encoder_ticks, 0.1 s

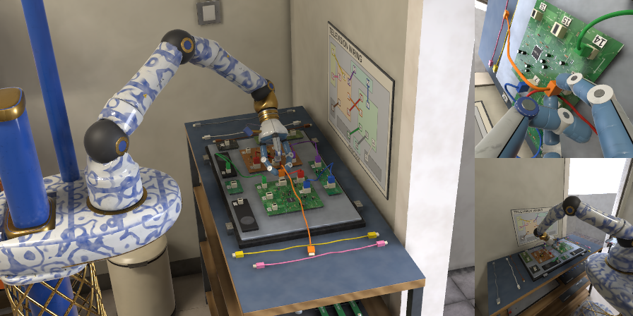R joints -44 58 -23 81 -22 70 -46, 533 93 81, -1 -73 -69, 6 68 -73, 23, tips 0 29 103, 15 3 149, -14 4 149. Torso joints 591. Base. Camera 109 -1515 1053, 16 86 -49, 97 -22 -6
1542,2707,1788,2966,1795,2840,1522,23,0,29,103,15,3,149,-14,4,149,591,0,0,2048

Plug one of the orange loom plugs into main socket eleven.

1544,2712,1789,2963,1795,2838,1522,8,0,29,103,1,0,144,0,1,143,591,0,0,2048
